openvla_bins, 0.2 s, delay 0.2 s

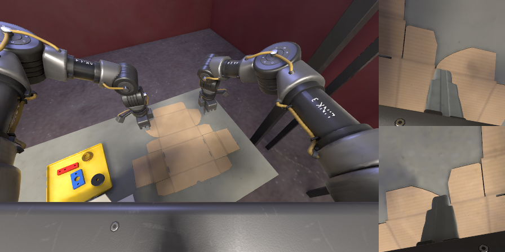R 91 -74 777, 0 56 83, 35 77 -53, 0. L -208 8 696, 0 56 83, -36 -77 52, 0. Base. Head 0 56. Camera 699, 0 -56 -83

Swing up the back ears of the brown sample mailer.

127 139 144 128 128 128 3 126 142 148 128 128 128 1 128 128 128 128 128
